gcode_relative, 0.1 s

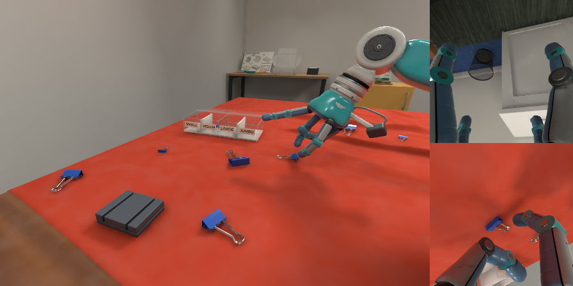R 327 -488 774, 39 27 -88, 72 50 47, 63, tips 0 24 84, 28 0 123, 0 100 105, -28 0 123. L 475 286 904, 36 4 -93, -73 63 -26, 126, tips 0 73 123, 73 0 123, 0 -73 123, -73 0 123. Base. Head -43 22. Camera 146 -63 952, 68 -63 -37, -68 -73 0

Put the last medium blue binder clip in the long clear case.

T1 G91 G1 X1.9 Y-1.0 Z-4.2 A-0.2 B0.2 C0.3 S63.5
